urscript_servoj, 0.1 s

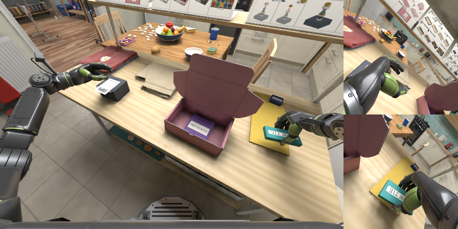R joints -32 68 39 133 55 -78 42, 361 -412 883, 1 0 -100, 97 -25 1, 49, tips 15 5 125, 21 69 125, 4 69 125, -13 68 122, -28 66 109. L joints 45 46 -22 65 123 -61 13, 600 283 984, -2 -99 -17, -100 2 0, 42, tips 15 -18 124, 24 -75 125, 6 -76 125, -10 -40 66, -22 -39 59. Torso joints 339. Base. Head 0 50. Camera 99 0 1303, 64 0 -77, 0 -100 0
servoj([-0.5523, 1.1840, 0.6855, 2.3235, 0.9534, -1.3676, 0.7318]) # right
rq_move(124) # right
set_thumb([0.015, 0.005, 0.125]) # right
set_index([0.021, 0.069, 0.125]) # right
set_middle([0.004, 0.069, 0.125]) # right
set_ring([-0.013, 0.068, 0.122]) # right
set_little([-0.028, 0.066, 0.109]) # right
servoj([0.7873, 0.8096, -0.3827, 1.1388, 2.1446, -1.0639, 0.2253]) # left
rq_move(143) # left
set_thumb([0.015, -0.018, 0.124]) # left
set_index([0.024, -0.075, 0.125]) # left
set_middle([0.006, -0.076, 0.125]) # left
set_ring([-0.010, -0.040, 0.066]) # left
set_little([-0.022, -0.039, 0.059]) # left
set_torso([0.339])
set_base([0.000, 0.000, 0.0000])
set_head([-0.0005, 0.8726])

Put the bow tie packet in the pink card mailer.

servoj([-0.5714, 1.1208, 0.8032, 2.3423, 1.1267, -1.3689, 0.4503]) # right
rq_move(163) # right
set_thumb([0.014, 0.024, 0.124]) # right
set_index([0.021, 0.058, 0.122]) # right
set_middle([0.004, 0.064, 0.124]) # right
set_ring([-0.012, 0.065, 0.121]) # right
set_index([0.024, -0.074, 0.125]) # left
set_ring([-0.010, -0.039, 0.066]) # left
set_little([-0.021, -0.039, 0.059]) # left
set_base([0.000, 0.000, 0.0003])
